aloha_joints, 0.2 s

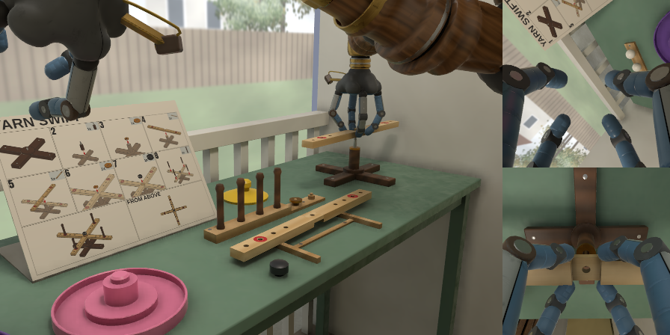R joints -13 34 76 85 -32 -93 80, 556 -579 149, 1 0 -100, -79 -62 -1, 49, tips 0 -34 178, 34 -1 178, -2 35 178, -36 1 178. L joints 71 -24 -21 138 34 -80 -42, 504 419 357, 81 0 -58, -57 -14 -81, 70, tips 0 45 179, 45 0 179, 0 -45 179, -45 0 179. Torso joints 631. Base. Camera -20 666 382, 60 -76 -25, -79 -62 0
[1.246, -0.416, -0.359, 2.403, 0.602, -1.403, -0.727, 0.36, 0.000, 0.045, 0.179, 0.045, 0.000, 0.179, 0.000, -0.045, 0.179, -0.045, 0.000, 0.179, -0.232, 0.587, 1.326, 1.489, -0.557, -1.631, 1.388, 0.25, 0.000, -0.034, 0.178, 0.034, -0.001, 0.178, -0.002, 0.035, 0.178, -0.036, 0.001, 0.178, 0.631, 0.000, 0.000, 0.000]

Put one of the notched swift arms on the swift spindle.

[1.246, -0.416, -0.359, 2.403, 0.603, -1.403, -0.728, 0.36, 0.000, 0.045, 0.179, 0.044, 0.000, 0.179, 0.000, -0.045, 0.179, -0.045, 0.000, 0.179, -0.228, 0.580, 1.329, 1.465, -0.549, -1.605, 1.394, 0.18, 0.000, -0.027, 0.176, 0.026, 0.006, 0.175, 0.004, 0.025, 0.175, -0.028, -0.006, 0.174, 0.632, 0.000, 0.000, 0.000]
